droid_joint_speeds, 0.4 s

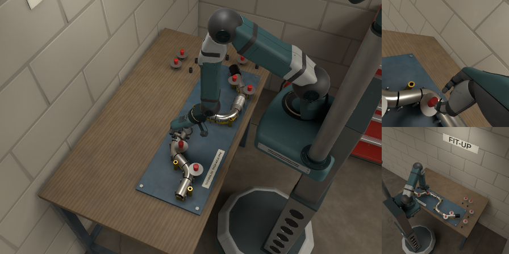R joints -25 51 131 -39 1, 440 195 983, 0 0 -100, 91 42 0, 15, tips 15 26 125, 16 67 125, 6 44 74. Torso joints 880. Base. Camera -69 853 2162, 34 -49 -80, -82 -57 0

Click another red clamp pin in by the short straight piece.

[0.00, -0.03, 0.01, 0.01, 0.00, 0.85, 0.000, 0.000, 0.000, 0.000, 0.000, 0.000, 0.000, 0.000, 0.000, 0.000, 0.000, 0.000, 0.000]
